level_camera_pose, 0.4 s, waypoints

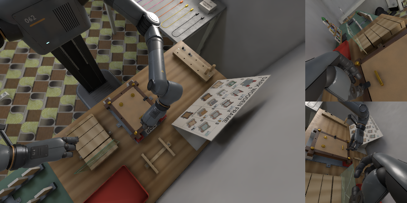R -285 558 22, 2 100 0, 97 -1 23, 9, tips 17 28 108, 25 64 109, 6 44 75, -13 40 66. L 7 706 150, -3 100 -8, 66 8 75, 15, tips 16 -30 123, 25 -62 125, 6 -61 124, -13 -42 57. Base. Camera 805, 4 94 34, 100 -4 0
R429639256502600500597499523009t500500500i500500500m500500500r500500500 L502676288497600492566508575015t500500500i500500500m500500500r500500500 B500500500

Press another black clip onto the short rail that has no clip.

L502676287497600492566508575026t501505500i501493499m500493500r500502509
